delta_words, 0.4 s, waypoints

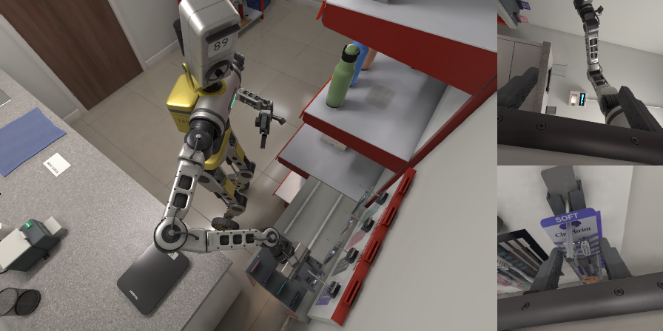R 168 847 72, 72 43 -55, -61 1 -79, 50. L 19 854 652, -13 -12 -98, 2 -99 12, 110. Base. Camera 1843, -5 86 51, 100 5 0

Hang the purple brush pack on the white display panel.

R right 2 near 1 close 3 L right 0 B500500500
